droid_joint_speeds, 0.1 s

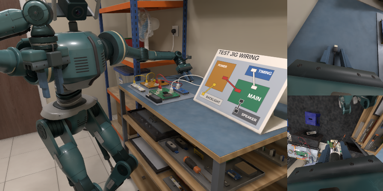R joints 149 75 -121 123 -63 105 -132, 315 -324 243, 0 0 -100, 0 100 0, 33. L joints -24 72 37 38 116 -82 89, 291 736 16, 64 -29 -71, -41 -91 0, 30. Torso joints 334. Base. Camera 858 -648 424, -54 77 -33, 82 57 -4

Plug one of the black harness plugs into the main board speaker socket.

[0.00, 0.00, 0.00, 0.00, 0.00, 0.00, 0.00, 0.70, -0.07, -0.01, 0.07, 0.02, 0.00, -0.01, 0.01, 0.73, -0.001, 0.000, 0.000, 0.00]
